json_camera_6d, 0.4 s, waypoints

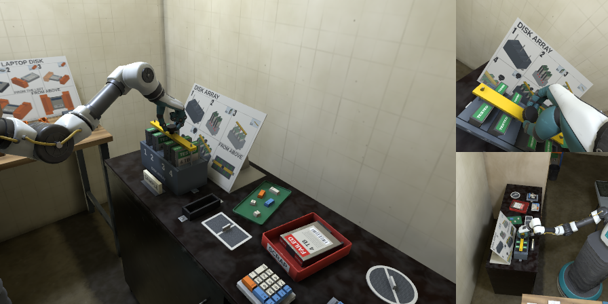R -200 -88 1050, -6 87 49, 77 -27 58, 28, tips 15 27 123, 24 69 125, 6 71 125, -10 40 61, -21 39 56. Base. Camera 638, 6 -87 -48
{"arm": {"position": [-0.200, -0.088, 1.050], "rotation": [-0.634, -0.412, 0.655, 0.771, -0.268, 0.578], "gripper": 0.028, "thumb": [0.015, 0.027, 0.123], "index": [0.024, 0.069, 0.125], "middle": [0.006, 0.071, 0.125], "ring": [-0.010, 0.040, 0.061], "little": [-0.021, 0.039, 0.056]}, "base": [0.000, 0.000, 0.000]}

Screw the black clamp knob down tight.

{"arm": {"position": [-0.200, -0.088, 1.051], "rotation": [0.073, -0.480, 0.874, 0.996, 0.083, -0.038], "gripper": 0.013, "thumb": [0.017, 0.042, 0.119], "index": [0.022, 0.059, 0.122], "middle": [0.006, 0.061, 0.122], "ring": [-0.010, 0.041, 0.058], "little": [-0.021, 0.039, 0.053]}, "base": [0.000, 0.000, 0.000]}
